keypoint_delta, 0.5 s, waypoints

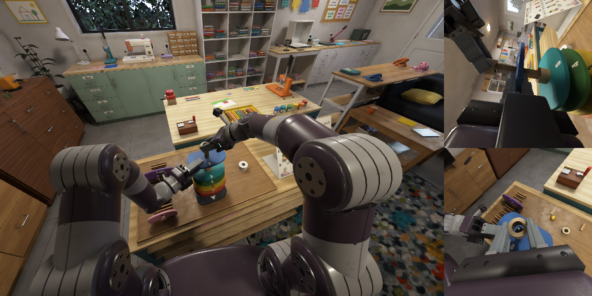R -63 401 437, -70 64 30, 40 0 92, 36. L -93 477 406, 66 0 75, 0 100 0, 13. Base. Camera 756, 0 69 72, 100 0 0

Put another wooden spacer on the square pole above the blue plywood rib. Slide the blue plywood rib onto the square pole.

R500524500505500509497501491 L499545500502488498502514498
